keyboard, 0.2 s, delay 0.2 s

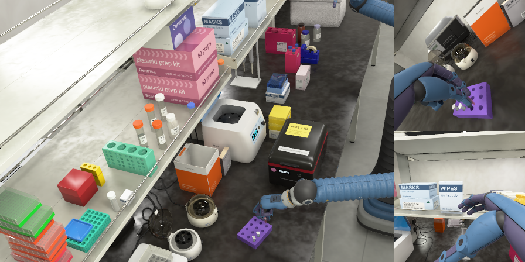R 512 827 2022, -69 58 -43, -70 -38 61, 116, tips 15 -27 139, 23 111 142, 6 111 142, -11 111 137. L 87 1294 1073, -24 97 9, 95 25 -21, 3, tips 14 -31 145, 24 -48 143, 7 -50 142, -9 -36 57. Camera 2231, -9 61 79, 99 14 0

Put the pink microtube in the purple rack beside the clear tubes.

L> f9 x3 thumb 1 0 0
